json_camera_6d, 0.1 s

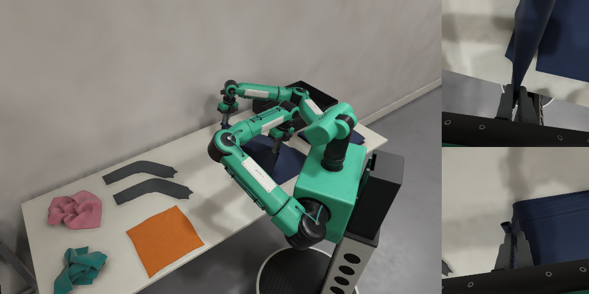R 27 -144 1759, -14 82 56, 83 -22 52, 6. L 254 15 1425, -15 82 56, 82 -21 53, 9. Base. Camera 2039, -3 -76 -65
{"right": {"position": [0.027, -0.144, 1.759], "rotation": [-0.548, -0.530, 0.647, 0.826, -0.218, 0.520], "gripper": 0.006}, "left": {"position": [0.254, 0.015, 1.425], "rotation": [-0.550, -0.538, 0.638, 0.822, -0.214, 0.528], "gripper": 0.009}, "base": [0.000, 0.000, 0.000]}

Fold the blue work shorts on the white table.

{"right": {"position": [0.027, -0.144, 1.759], "rotation": [-0.548, -0.531, 0.647, 0.826, -0.217, 0.521], "gripper": 0.007}, "left": {"position": [0.254, 0.015, 1.424], "rotation": [-0.550, -0.538, 0.638, 0.822, -0.213, 0.529], "gripper": 0.005}, "base": [0.000, 0.000, 0.000]}
